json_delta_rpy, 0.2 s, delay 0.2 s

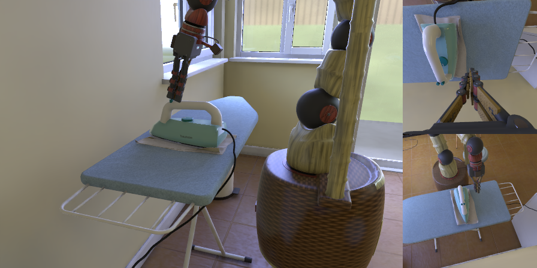R 436 167 1068, 31 -1 -95, 1 100 -1, 0. Camera 76 984 1254, 31 -89 -33, -95 -32 0

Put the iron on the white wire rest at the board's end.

{"arm": {"position": {"x": -5.6, "y": -19.9, "z": 5.6}, "rotation": {"roll": 0.2, "pitch": 0.1, "yaw": -0.5}, "grip": 0.30}}
